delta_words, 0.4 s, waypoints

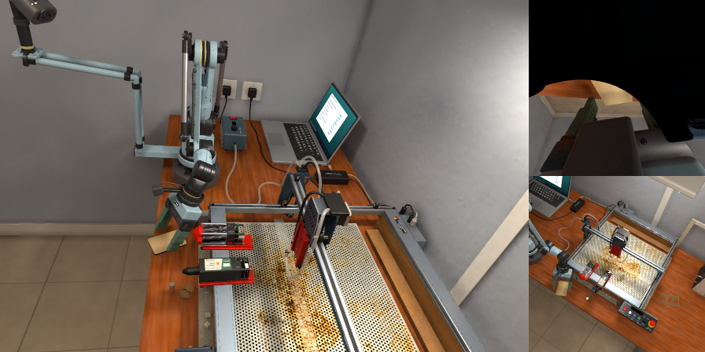R -150 731 679, -38 89 -25, 55 0 -83, 76. Camera 752, 9 58 81, 99 -16 0

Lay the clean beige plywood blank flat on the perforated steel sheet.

R left 3 down 9 near 1
